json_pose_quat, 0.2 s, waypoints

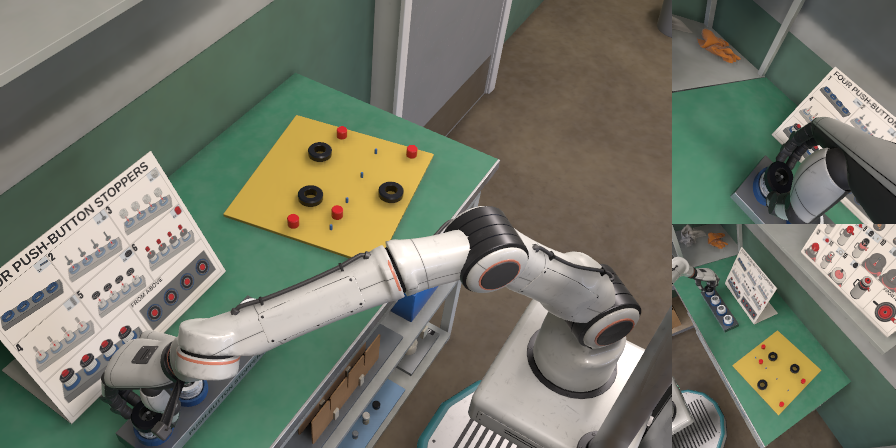R 601 576 89, 3 1 -100, 98 19 3, 49, tips 22 31 176, 34 101 178, 9 101 177, -14 61 79, -31 59 72. Base. Camera 15 884 1201, 38 -56 -74, -83 -56 0
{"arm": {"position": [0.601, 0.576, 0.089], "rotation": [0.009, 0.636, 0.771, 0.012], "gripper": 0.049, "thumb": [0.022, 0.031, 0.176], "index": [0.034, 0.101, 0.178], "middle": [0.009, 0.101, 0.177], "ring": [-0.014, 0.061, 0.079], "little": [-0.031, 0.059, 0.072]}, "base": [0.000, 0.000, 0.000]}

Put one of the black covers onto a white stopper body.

{"arm": {"position": [0.601, 0.575, 0.077], "rotation": [0.009, 0.637, 0.771, 0.009], "gripper": 0.033, "thumb": [0.025, 0.062, 0.168], "index": [0.032, 0.085, 0.174], "middle": [0.009, 0.086, 0.173], "ring": [-0.015, 0.061, 0.080]}}
